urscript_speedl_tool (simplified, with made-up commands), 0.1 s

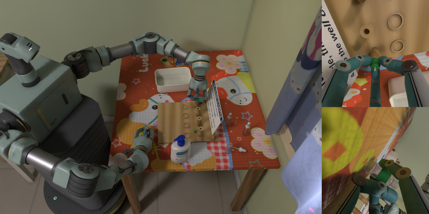R -107 1079 726, 8 40 91, 6 -92 40, 29, tips 0 29 103, 18 6 152, -19 7 152. L 158 1021 898, 0 100 0, -95 0 -31, 15, tips 0 15 146, 14 -8 146, -13 -7 146. Base. Camera 1102, -2 77 64, 100 3 0

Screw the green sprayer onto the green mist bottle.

right: speedl(in_tool([0.000, 0.000, 0.000, 0.00, 0.00, 0.00]), a=5)
right: rq_move(230)
right: set_thumb([0.000, 0.000, 0.000])
right: set_index([0.000, 0.000, 0.000])
right: set_middle([0.000, 0.000, 0.000])
left: speedl(in_tool([0.000, 0.000, -0.116, 0.00, 0.00, 0.00]), a=5)
left: rq_move(255)
left: set_thumb([0.000, 0.000, 0.000])
left: set_index([0.000, 0.000, 0.000])
left: set_middle([0.000, 0.000, 0.000])
set_base([0.000, 0.000, 0.00])
